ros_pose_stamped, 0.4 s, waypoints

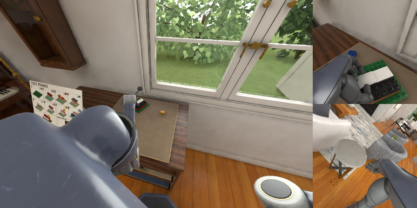R 366 -418 1054, 2 -1 -100, -65 -76 -1, 96, tips 15 -12 123, 21 106 124, 4 106 125, -13 107 122, -28 104 102. L 383 637 826, 48 4 -88, 11 -99 1, 16, tips 18 -25 107, 18 -67 107, 6 -45 62, -10 -43 56, -22 -42 51. Base. Head 48 43. Camera 88 63 1410, 49 55 -68, 75 -67 0
right_pose: {position: {x: 0.3657, y: -0.4176, z: 1.0540}, orientation: {x: -0.938, y: 0.348, z: -0.012, w: 0.000}}
right_gripper: {position: 0.0960}
right_thumb: {thumb_x: 0.0149, thumb_y: -0.0120, thumb_z: 0.1231}
right_index: {index_x: 0.0211, index_y: 0.1057, index_z: 0.1242}
right_middle: {middle_x: 0.0039, middle_y: 0.1063, middle_z: 0.1253}
right_ring: {ring_x: -0.0126, ring_y: 0.1067, ring_z: 0.1216}
right_little: {little_x: -0.0281, little_y: 0.1044, little_z: 0.1022}
left_pose: {position: {x: 0.3827, y: 0.6375, z: 0.8264}, orientation: {x: -0.967, y: -0.057, z: -0.248, w: 0.008}}
left_gripper: {position: 0.0158}
left_thumb: {thumb_x: 0.0175, thumb_y: -0.0253, thumb_z: 0.1067}
left_index: {index_x: 0.0178, index_y: -0.0673, index_z: 0.1075}
left_middle: {middle_x: 0.0063, middle_y: -0.0449, middle_z: 0.0623}
left_ring: {ring_x: -0.0102, ring_y: -0.0428, ring_z: 0.0556}
left_little: {little_x: -0.0220, little_y: -0.0416, little_z: 0.0506}
base: {forward: 0.0000, left: 0.0000, turn_left: 0.000}
head: {pan: 0.842, tilt: 0.750}

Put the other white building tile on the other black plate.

right_pose: {position: {x: 0.3653, y: -0.4176, z: 1.0543}, orientation: {x: -0.937, y: 0.348, z: -0.012, w: 0.001}}
left_pose: {position: {x: 0.3822, y: 0.6353, z: 0.8186}, orientation: {x: -0.968, y: -0.058, z: -0.244, w: 0.005}}
left_gripper: {position: 0.0007}
left_thumb: {thumb_x: 0.0172, thumb_y: -0.0368, thumb_z: 0.1022}
left_index: {index_x: 0.0196, index_y: -0.0549, index_z: 0.1018}
left_middle: {middle_x: 0.0063, middle_y: -0.0449, middle_z: 0.0627}
left_ring: {ring_x: -0.0107, ring_y: -0.0424, ring_z: 0.0560}
left_little: {little_x: -0.0214, little_y: -0.0416, little_z: 0.0514}
head: {pan: 0.840, tilt: 0.750}
